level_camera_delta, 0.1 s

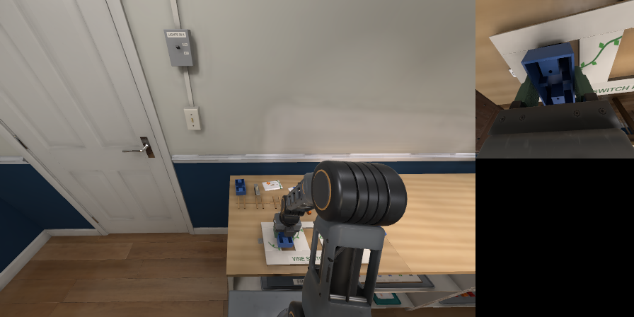R 197 668 355, -1 100 0, 100 1 -1, 57. Base. Camera 731, 0 60 80, 100 0 0

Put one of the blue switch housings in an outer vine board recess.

R512500497500497499490 B500500500
